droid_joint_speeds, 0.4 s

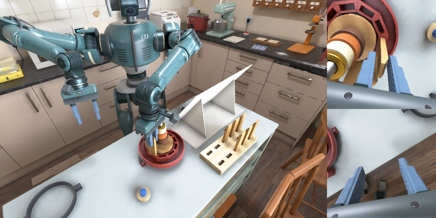R joints 128 46 -125 111 -81 64 49, 484 -198 203, 30 6 -95, 18 -98 0, 55. L joints 106 0 -123 52 -57 75 91, 580 25 136, 1 0 -100, 74 -67 1, 21. Torso joints 457. Base. Camera 996 3 617, -77 13 -63, 18 98 -2

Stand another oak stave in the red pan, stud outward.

[0.00, 0.00, 0.00, 0.00, 0.00, 0.00, 0.00, 0.50, 0.11, 0.00, 0.06, -0.04, 0.04, 0.15, -0.06, 0.69, 0.000, 0.000, 0.000, 0.000]
